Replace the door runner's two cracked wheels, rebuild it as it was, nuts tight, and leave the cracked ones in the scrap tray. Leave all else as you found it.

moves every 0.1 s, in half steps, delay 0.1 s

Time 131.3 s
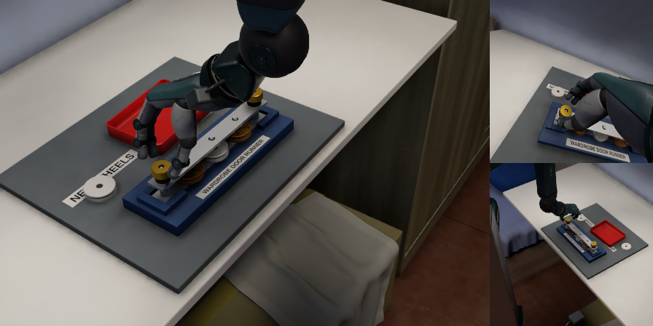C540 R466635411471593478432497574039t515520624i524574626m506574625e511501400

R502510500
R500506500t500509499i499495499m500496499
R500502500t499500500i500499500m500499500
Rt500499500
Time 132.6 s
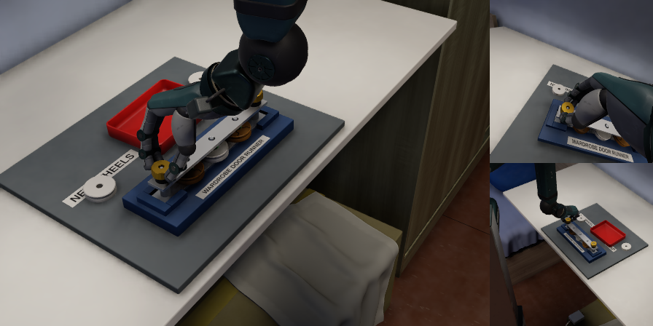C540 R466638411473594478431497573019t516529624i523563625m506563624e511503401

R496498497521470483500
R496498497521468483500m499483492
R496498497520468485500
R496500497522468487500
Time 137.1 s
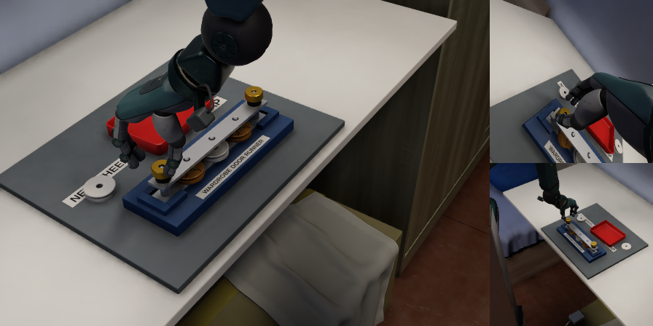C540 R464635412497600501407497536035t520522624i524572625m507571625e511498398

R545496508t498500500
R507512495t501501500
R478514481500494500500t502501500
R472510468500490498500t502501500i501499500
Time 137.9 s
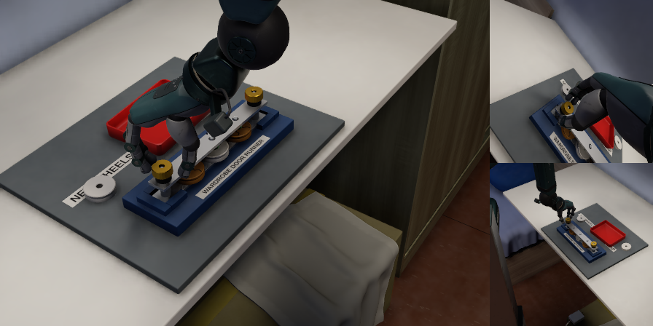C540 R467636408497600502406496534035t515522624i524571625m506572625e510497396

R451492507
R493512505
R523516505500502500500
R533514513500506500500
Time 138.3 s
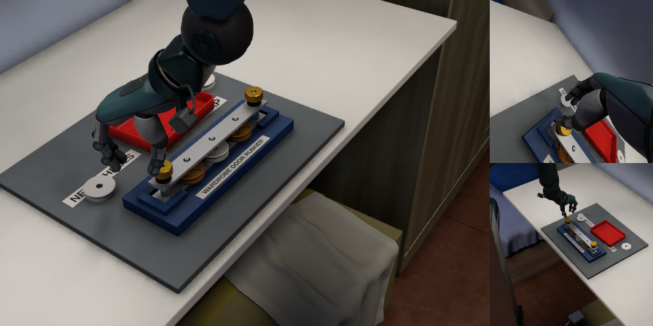C540 R459634409496600502405496532031t516525623i524571625m507571625e510497395

R527512522500506500500t497494501
R526510530500508500500t495492502
R548504529500508500500t494493502
R568498520500510500500t494493502
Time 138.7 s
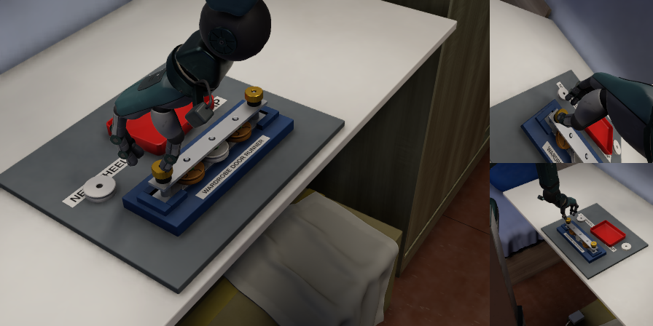C540 R465634413497600501407497537032t517524624i524571625m507571625e512496399

R545500508t499499500
R508510497502500500500t501502499
R480514481502494500500
R472508466500490500500
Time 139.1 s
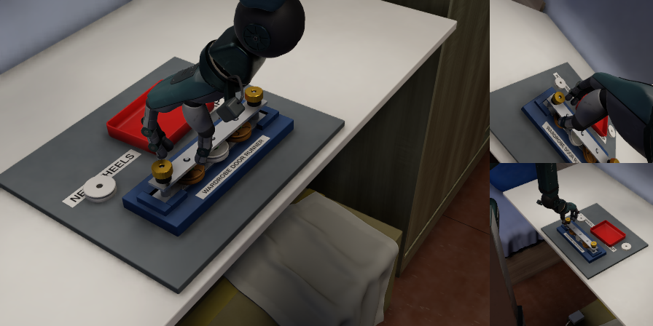C540 R472635414497600501408496540036t514521625i524571625m507571625e513496401

R478504458500490498500
R479502461500490498500
R454492479500492498500i500499500
R432484498
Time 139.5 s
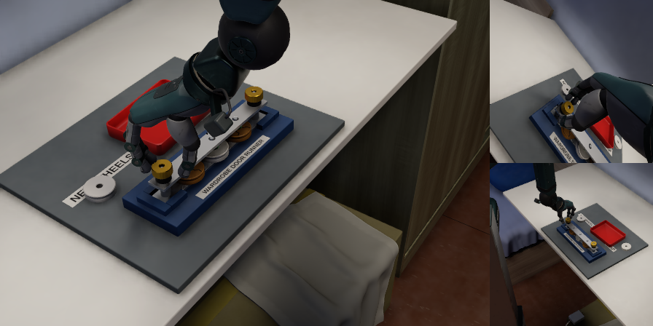C540 R467635408496600502406496534035t515522624i524571625m506572625e510497396

R451492507
R493510505
R523514507500504500500
R531514512500506500500t499499501
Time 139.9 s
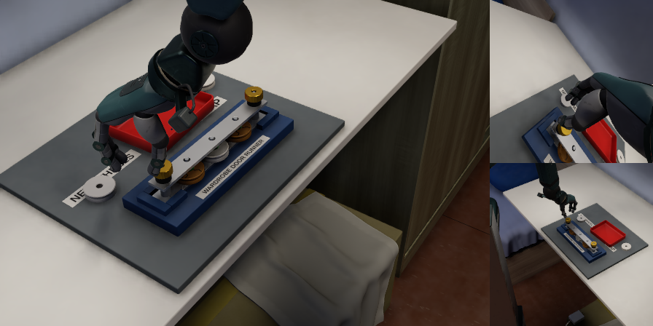C540 R459634408497600501405497532033t516524624i524571625m507571625e510497395

R527512524500506500500t497495502
R526510530500506500500t493492502
R550504529500508500500t489491502
R570498522502508500500t490492501
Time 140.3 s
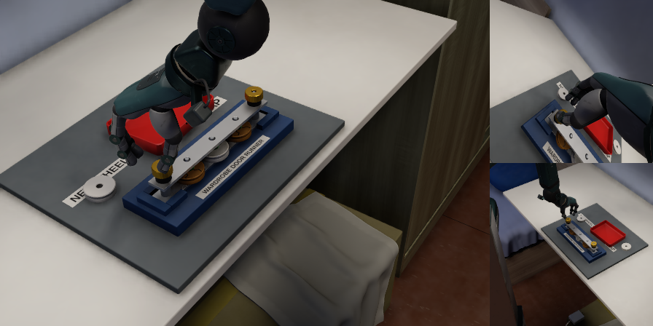C540 R464634413497600501407497537031t519526624i524571625m507571625e512496399

R547502509t497497500
R507510495t502501500
R480514481500494500500t503503500
R474512468500490498500
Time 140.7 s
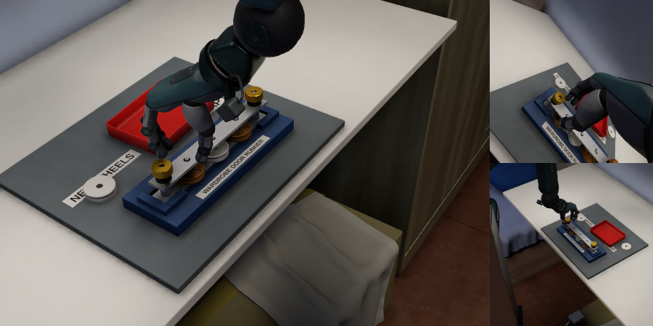C540 R472634414496600502408496539036t513520625i523571625m507571625e513496401

R478506458500490498500
R479502461500492500500
R454492479500494500500
R431482500500496498500
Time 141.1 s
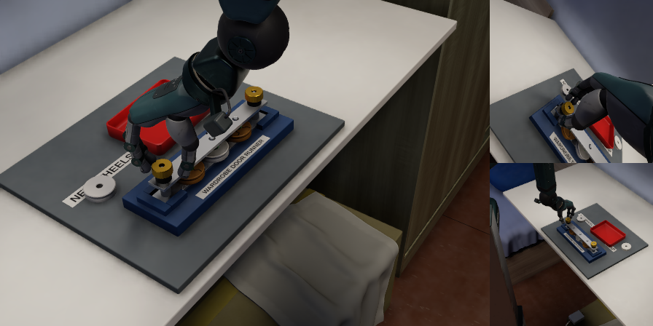C540 R467635408496600502406496534035t515522625i524571625m506572625e510497396

R451492507
R493510505500500500500
R523516505500504500500
R533514513500506500500
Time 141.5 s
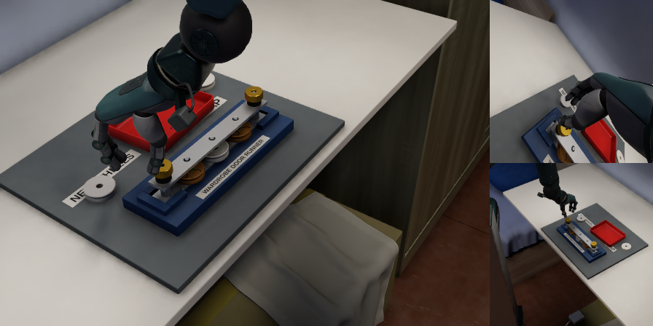C540 R459634408497600501405497532031t517526624i524571625m507571625e510497395

R527514522500506500500t497494501
R526512530500508500500t495493501
R549504527500508500500t495494501
R568498520502508502500
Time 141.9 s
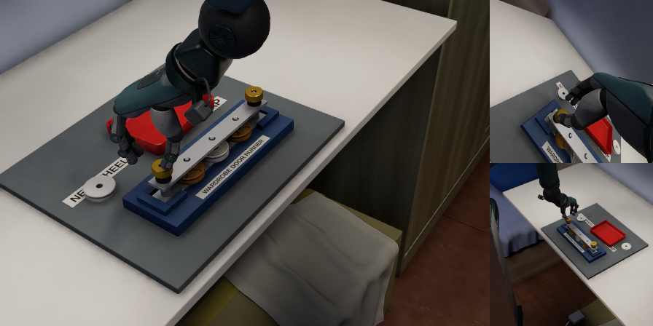C540 R464634412497600501407497536032t517524624i524571625m507571625e511496398

R545498508t499498500
R508510497500500500500t501501500
R480514481500494500500
R472510466500490498500t501502500
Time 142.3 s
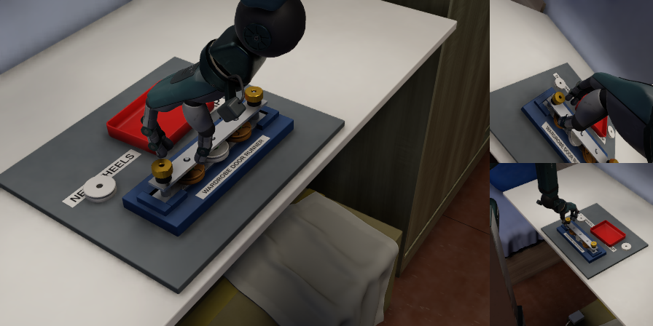C540 R472634414496600502408496539036t514520625i524571625m507571625e513496401

R478504458500490498500
R479502461500490498500
R454492479
R431484500498496500500
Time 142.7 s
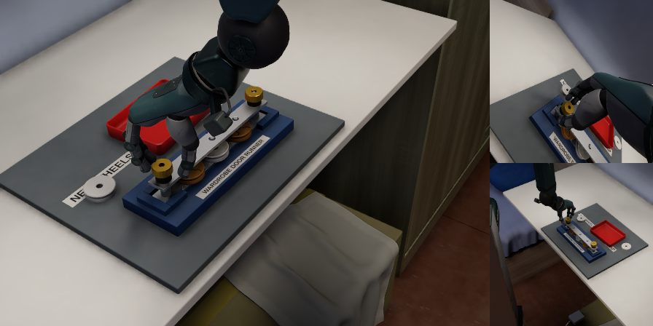C540 R466635407497600502405496533035t515522625i524571625m506572625e510497395

R451492507
R493510505500500500500
R523514507500502500500
R530506514500504500500
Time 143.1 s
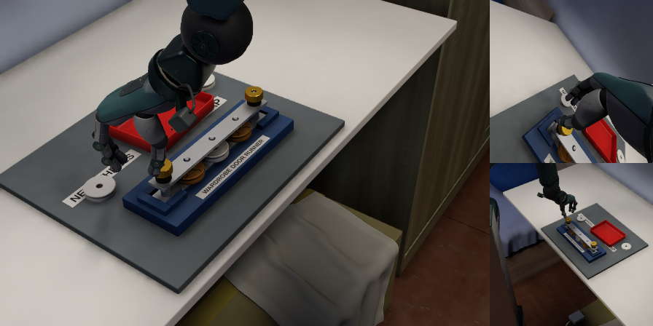C540 R459634408497600501405497532034t516522625i524571625m507571625e510497395

R527504524500506500500
R524504530500508500500t494497500
R544496528500510500500t493498500
R566488521500510500500t492500499
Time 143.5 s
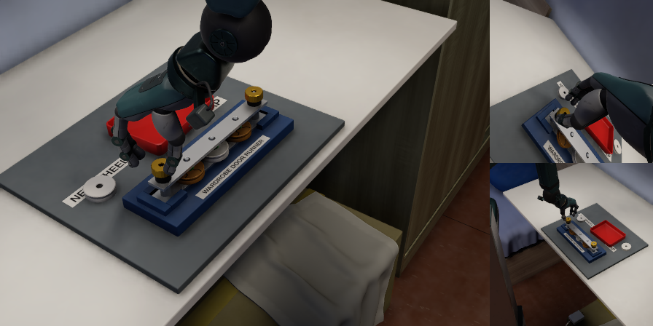C540 R465635412497600501407497537035t518522625i524571625m507571625e512496399

R555486512t497500500
Rt501501500
hold
hold
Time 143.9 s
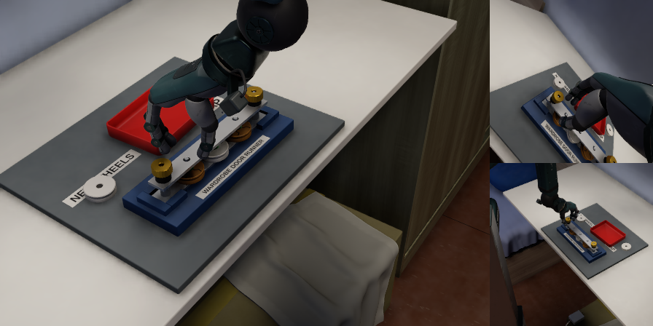C540 R474633414497600501408497540035t513522624i524571625m507571625e513494401

hold
hold
R494510499
R485520494500498502500
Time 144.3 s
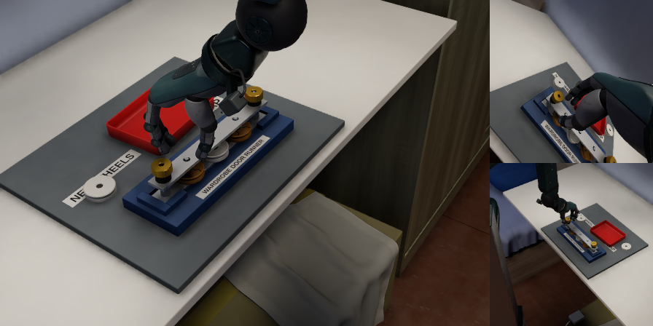C540 R474633415497600501408497540034t515522624i524571625m507571625e513494401

R476516481500494502500
R474506466500490500500
R478504456500488498500
R479502461500490498500
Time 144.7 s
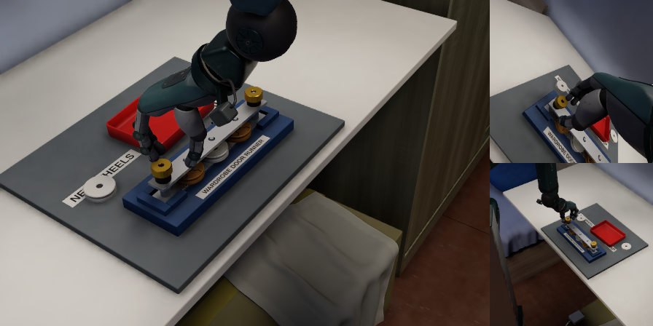C540 R469635412496600501407496537034t515522624i523572625m507571625e512496399

R454492479500492500500
R433482501
R453494505
R493512505
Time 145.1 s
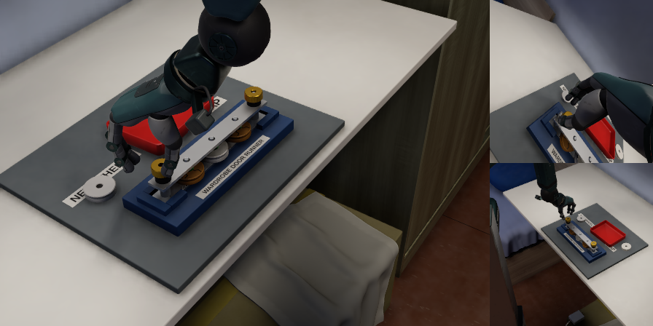C540 R459633408496600502405496532034t515522624i524571625m507571625e510496395

R521516507500504500500
R531514512
R527514522500506500500t497495501
R522512527500506500500t496494501
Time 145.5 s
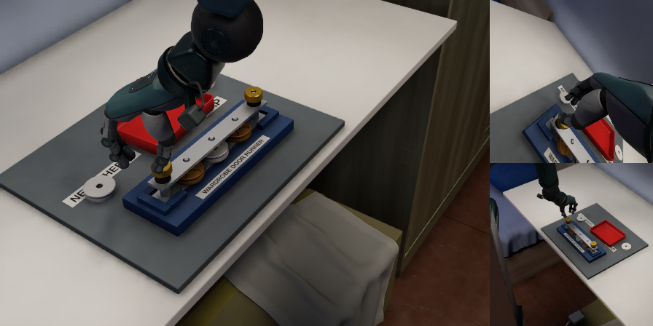C540 R461633409496600501406496534029t519527623i524571625m507571625e510496396

R514502514t495494501
R503488494500498500500t497496501
R477488479502494500500
R455494474502492502500t500501500
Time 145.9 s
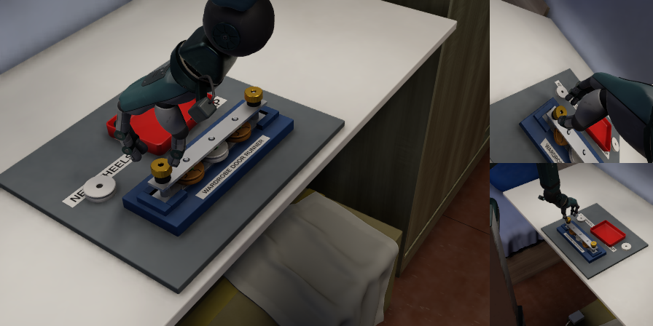C540 R464633412497600501407497536035t514521624i524571625m507571625e511495398

R468510481500494502500
R499520494500498500500
R521516507500502500500t501501500
R530514514500506500500
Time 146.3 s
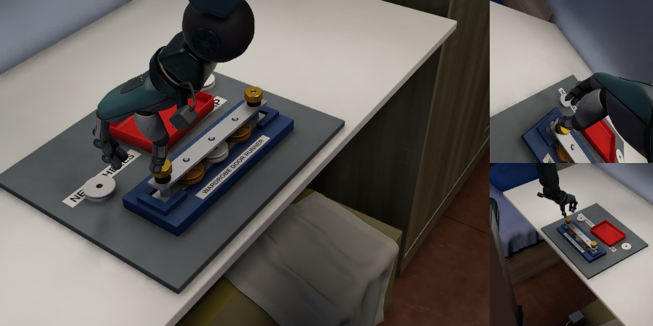C540 R459633409497600502405496532032t516524624i524571625m507571625e510496395

R527514522500506500500
R520512527500506500500t497496501
R518506517t497496501
R516496502t498496501
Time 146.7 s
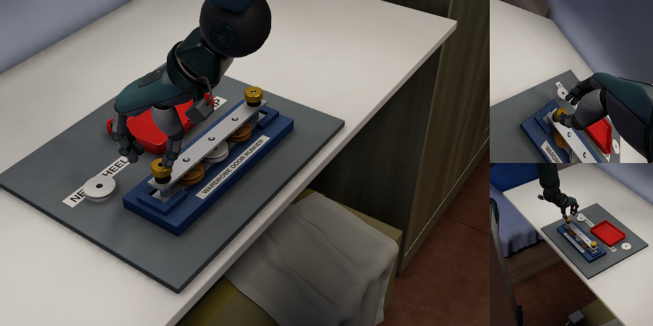C540 R464634413497600501407497536032t517524624i524571625m507571625e512496398

R513494496
Rt500499500
Rt500501499
hold
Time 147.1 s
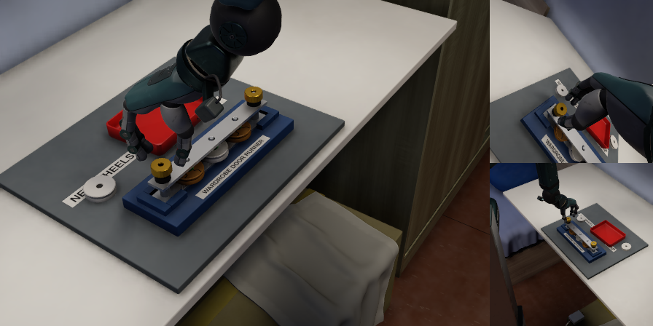C540 R466633412497600501407497536035t514521625i524571625m507571625e512495398

R500500500498504502500t501501500
R503502496485522508500
R503506494469542516500
R505512497465552521500
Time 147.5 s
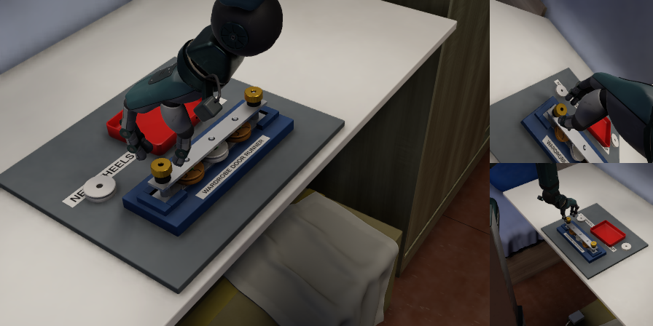C540 R466633412495600498409496542034t515522624i524571625m507571625e512495398

R506516501466550524500
R506516503475538521500
R504514503484524516500t500505500i500495500m500496500
R502508502493512509500
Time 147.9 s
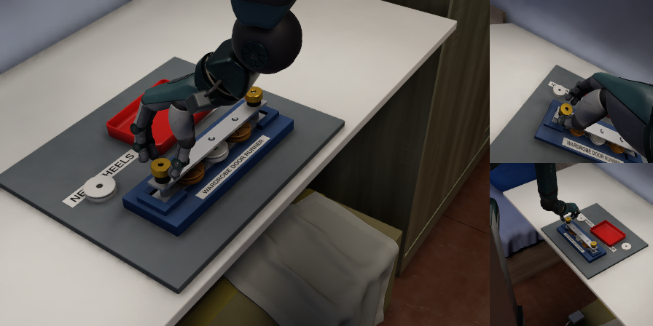C540 R466636411474594479430497571034t515522625i524571625m507571625e511501400

Rt500505500i500495500m500496500
R500500500500500500500t500505500i500495500m500496500
Rt499500500i500495500m500496500
Ri500499500m500496501
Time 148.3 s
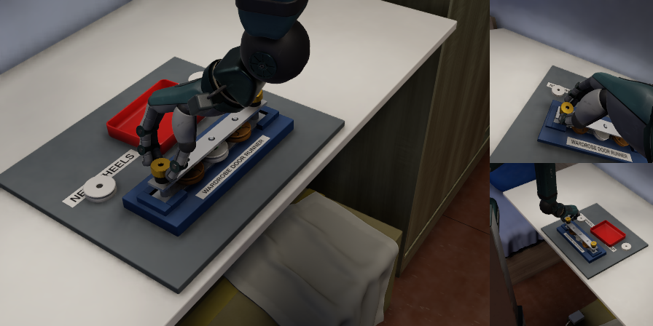C540 R466637411471593478432496574024t515527625i524565626m506566625e511502401

Rm500495500
Rt501507498i499497499m500500499
Rt501511498i499495499m500499499
Rt501509498
R500500500502496498500m500498499
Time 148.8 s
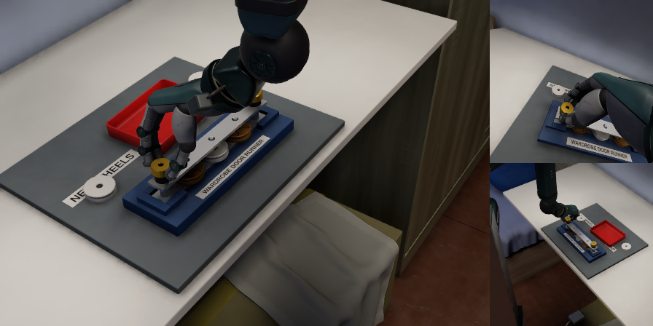C540 R466637411471593478432496573022t515528624i524565626m507565625e511502401

R496500497516478486500t501508498m500497498
R493498495530456474500
R493498495540442471500t500508498
R495498493542438476500
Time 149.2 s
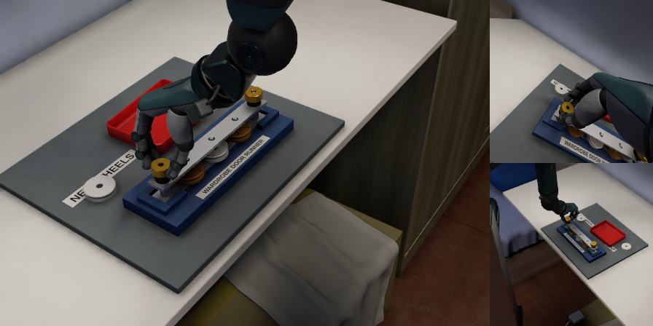C540 R466637411489599490415496553021t516528624i524565626m507564625e511499399

R495498493543438482500
R497496492544438486500i499494498
R499496492548438491500t499509498
R501496492547442495500m499496499
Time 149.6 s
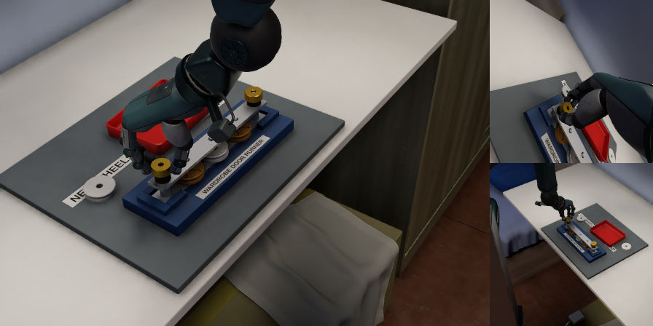C540 R466636410498598520401496510021t516528624i524564625m507564625e510498396

R503496494531462498500t500511498
Rt500511497
R502498500502498500500
R500498500
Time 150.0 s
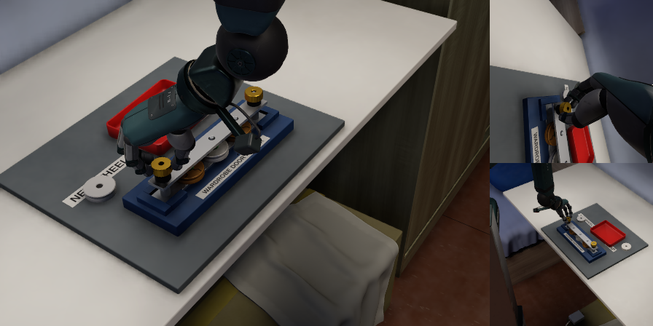C540 R466636410494594532400496493021t516528624i524564625m506564625e510499395

hold
R500502500
R502504502t499508498i500496499m500497499
R502504502t500503500i500499500m500499500
Rt500499500i500501500m500501500
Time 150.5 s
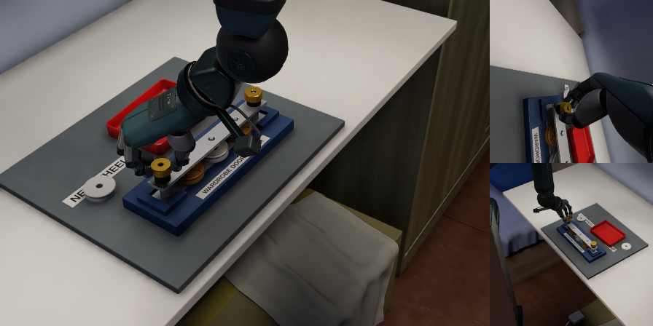C540 R466636410494594532400496493023t516527625i524565625m506564625e509499395

Rt500497500i500503500m500503500
Rt500495500i500505500m500505500
Rt499495500i500506500m500506500
R500500500t499497500
Ri500502500
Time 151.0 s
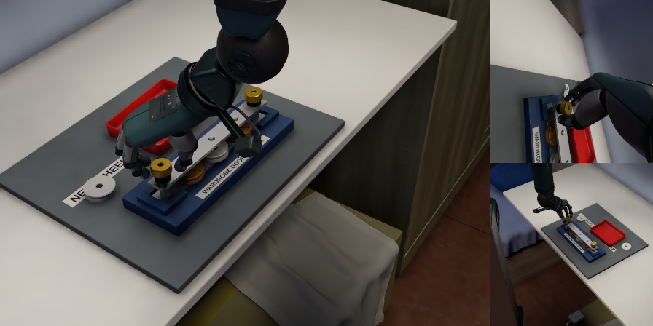C540 R466637410494594532400497493032t516523625i524570625m506570625e509499395

R500500500496504499500
R499500504480524501500t500501500m501500500
R497498508461546503500
R499498510452558507500
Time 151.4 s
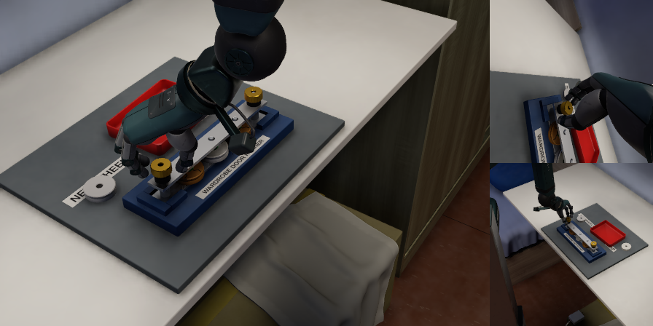C540 R466637410497597524400496504034t515522625i524571625m506571625e510499395

R501498508454562510500
R503500506455562516500
R503500506457562520500
R507502507458560526500
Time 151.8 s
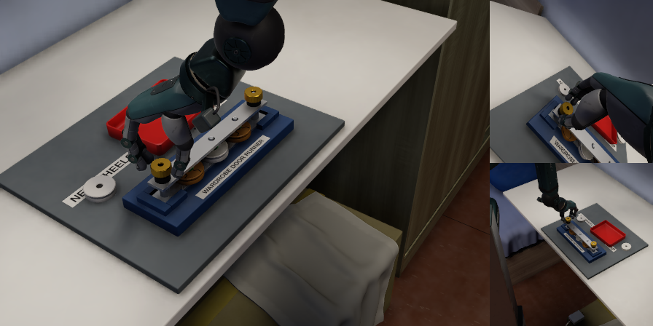C540 R466636411492599493412496547033t515523625i524571625m507571625e511498398

R509502507462556529500t500506500i500495500m500495500
R505502505477536521500
R502502500491514509500t500506500i500495500m500495500
R500500500t500500499i500495500m500495500
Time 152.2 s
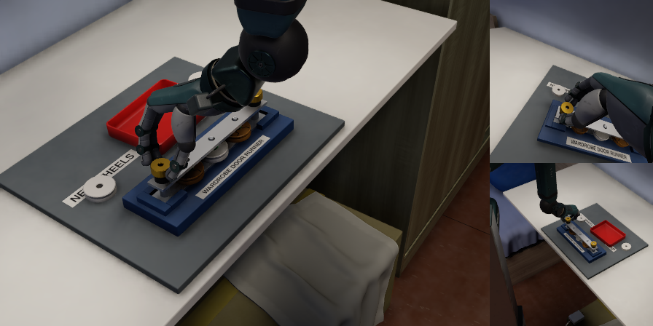C540 R466637411471593478432497574025t515527625i524566625m507566625e511502401

Ri500495500m500495500
Rt500502500i499500500m500499500
Rt500507499i499500499m500499499
Rt501512498i499498499m499498498
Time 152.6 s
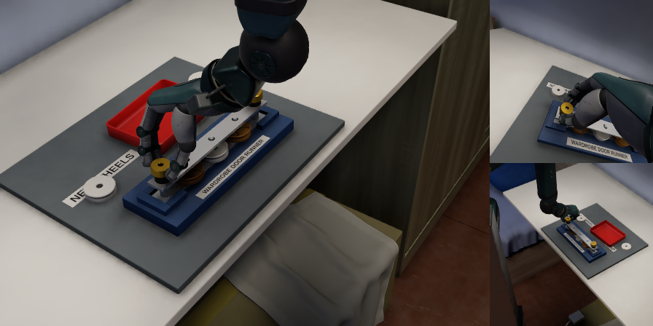C540 R466637411471593478432497574024t515526625i524565626m507565626e511502401

R500500500502496498500t501513497i500496499m499496498
R496500499516476486500
R492498497530456476500i499495498m500495498
R493498495538442473500
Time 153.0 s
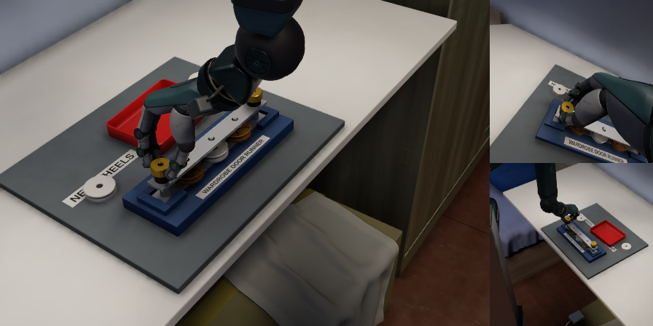C540 R466637411479596482425496566021t516529624i524565625m506565625e511501400

R495498493542438476500t500510497i499495499
R497496494545438480500
R497496492547438484500
R499496492548438491500
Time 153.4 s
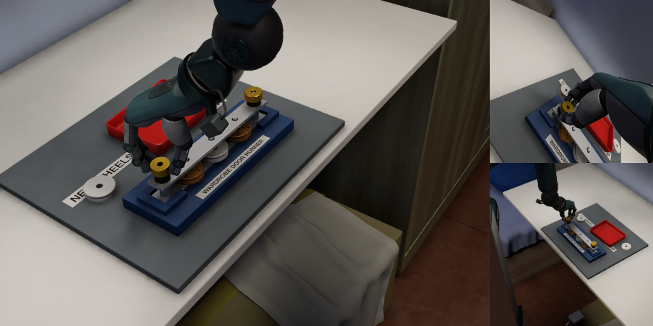C540 R466636410498599512402496521021t515529624i524565625m506565625e510498397

R501496492547442497500
R501496494531462498500
hold
R500498502502498500500
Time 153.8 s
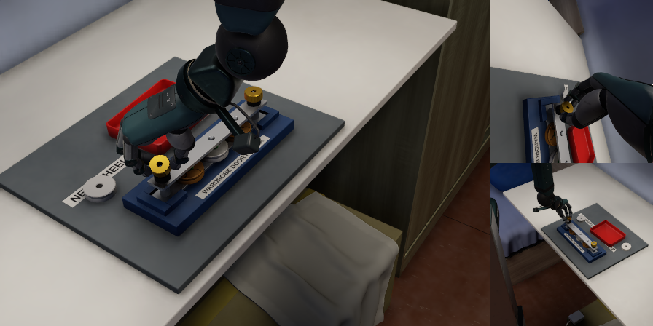C540 R466635410495594532400497493021t515529624i524565625m506564625e510498395

hold
hold
R502496500
R502492500498502500500
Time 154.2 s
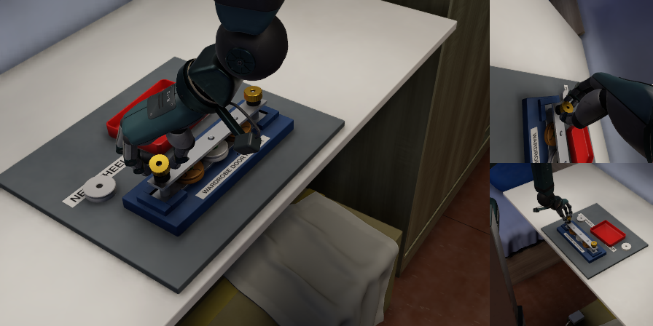C540 R466635410494594533400496493021t515529624i524565625m506564625e510498395

R500488502492510499500
R496486501484516500500
R486490484482516499500
R474500466482512499500
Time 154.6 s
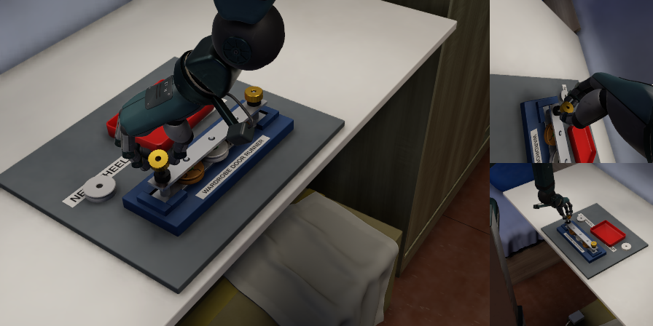C540 R465633409497597525400496502021t515529624i524565625m506564625e510495394

R471514462484510502500
R476528468484512502500
R480536473484514502500
R479540475484514502500
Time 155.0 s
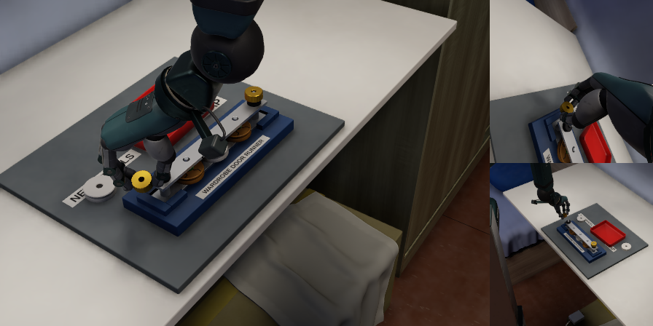C540 R460637403498599515401496510021t515529624i524565625m506564625e508498391

R481556475481518503500
R487568480481520503500
R492560487488514502500
R497540495494508503500t500507498i499496499m500497499
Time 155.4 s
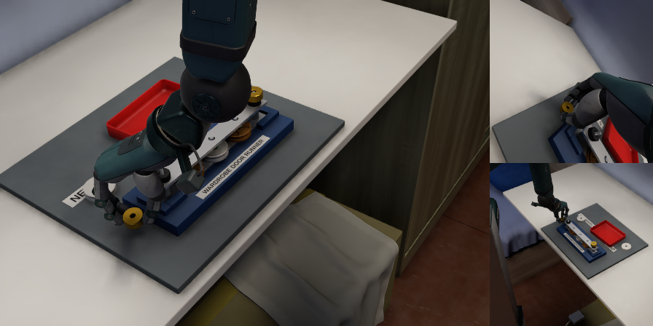C540 R457649398497600503403497522021t515529624i524565625m506564625e506509389

R500518498t500502500i500499500m500499500
Rt500499500i500501500m500501500
Rt500497500i500503500m500503500
Rt500495500i500505500m500505500
